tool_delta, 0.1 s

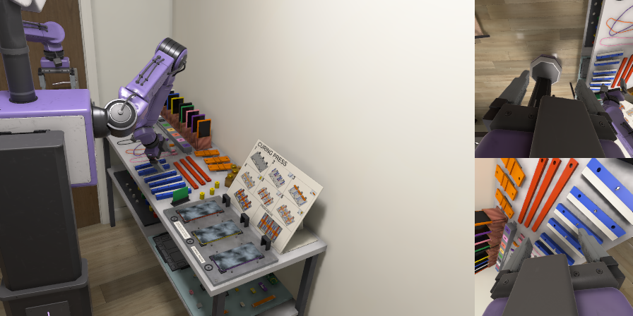R -240 827 1450, 32 84 43, -13 49 -86, 94. L -644 549 1445, 0 100 0, 95 0 32, 94. Base. Camera 923, 4 48 88, 100 -9 0

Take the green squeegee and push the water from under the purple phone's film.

R522518495488484461500 L500500500 B500500500
